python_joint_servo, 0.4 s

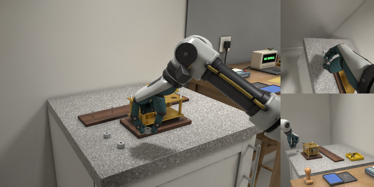R joints 7 2 114 10 -86 -12, 457 -212 936, 0 0 -100, 97 26 0, 12, tips 15 33 124, 24 62 125, 6 59 126, -10 41 58, -21 40 53. Torso joints 440. Base. Camera 200 306 1227, 45 -83 -32, -88 -48 0
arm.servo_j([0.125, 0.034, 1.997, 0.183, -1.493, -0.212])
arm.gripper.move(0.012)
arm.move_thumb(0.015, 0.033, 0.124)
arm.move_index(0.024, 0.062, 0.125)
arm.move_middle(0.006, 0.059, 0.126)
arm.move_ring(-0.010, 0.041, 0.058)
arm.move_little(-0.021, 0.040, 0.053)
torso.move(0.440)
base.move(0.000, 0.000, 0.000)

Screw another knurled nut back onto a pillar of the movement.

arm.servo_j([0.277, 0.231, 1.993, 0.502, -1.642, -0.284])
arm.gripper.move(0.001)
arm.move_thumb(0.016, 0.041, 0.122)
arm.move_index(0.023, 0.058, 0.124)
arm.move_middle(0.006, 0.056, 0.124)
arm.move_ring(-0.011, 0.043, 0.057)
